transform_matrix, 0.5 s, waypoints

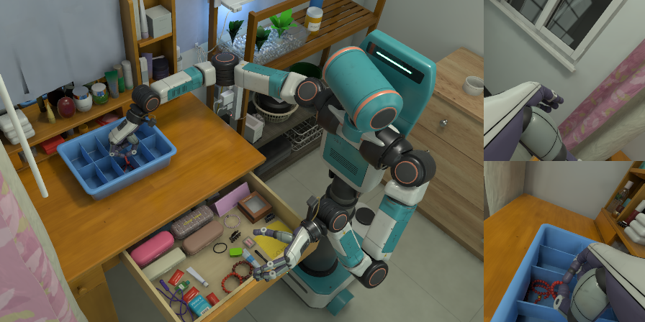R 595 -515 838, 8 25 -96, 96 -29 0, 0, tips 18 38 104, 19 54 103, 7 33 71, -8 29 65, -17 31 57. L 561 90 995, 70 -67 -26, -68 -73 4, 93, tips 15 10 122, 21 -103 119, 4 -105 123, -13 -106 119, -28 -102 98. Camera 1036 444 1994, -48 -46 -75, -75 66 8
right matrix: 0.281 0.956 0.081 0.595 0.922 -0.293 0.254 -0.515 0.267 0.004 -0.964 0.838; gripper: 0.000; thumb: 0.018 0.038 0.104; index: 0.019 0.054 0.103; middle: 0.007 0.033 0.071; ring: -0.008 0.029 0.065; little: -0.017 0.031 0.057
left matrix: 0.212 -0.682 0.699 0.561 -0.147 -0.730 -0.668 0.090 0.966 0.039 -0.255 0.995; gripper: 0.093; thumb: 0.015 0.010 0.122; index: 0.021 -0.103 0.119; middle: 0.004 -0.105 0.123; ring: -0.013 -0.106 0.119; little: -0.028 -0.102 0.098

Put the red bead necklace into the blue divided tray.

right matrix: 0.283 0.956 0.076 0.595 0.925 -0.293 0.244 -0.514 0.256 0.002 -0.967 0.834; thumb: 0.018 0.044 0.101; index: 0.021 0.049 0.100; ring: -0.008 0.029 0.063; little: -0.016 0.031 0.058
left matrix: 0.212 -0.683 0.699 0.562 -0.146 -0.730 -0.668 0.090 0.966 0.039 -0.255 0.996
